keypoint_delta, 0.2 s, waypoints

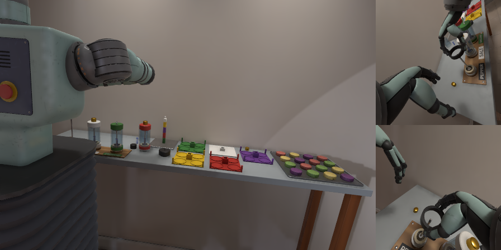R -521 225 961, -36 93 6, 16 0 99, 51, tips 12 6 104, 20 70 105, 5 70 105. L -668 197 967, 0 100 0, -72 0 -69, 68, tips 13 1 104, 20 -80 106, 5 -80 105. Base. Camera 1244, 2 24 97, 100 -8 0

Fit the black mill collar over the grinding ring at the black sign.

R498529500505502517500501488t501507500i500497500m500497500 L500500500496500497503500503t500500500i500500500m500500500 B500500500
